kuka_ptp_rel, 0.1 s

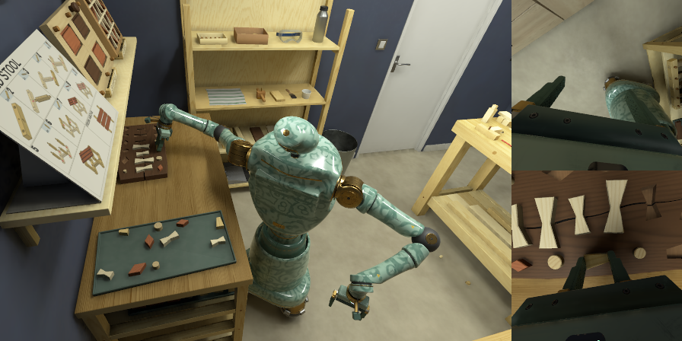R joints 129 142 -80 89 113 -116 -158, 67 -747 918, 27 -24 -93, -65 -76 0, 41. L joints 26 81 -46 124 85 -81 67, 347 384 701, 0 0 -100, 0 -100 0, 110. Torso joints 216. Base. Camera 1039 208 1869, -71 -28 -64, -43 90 8

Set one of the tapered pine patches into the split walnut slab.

R: GRIP(31.1)
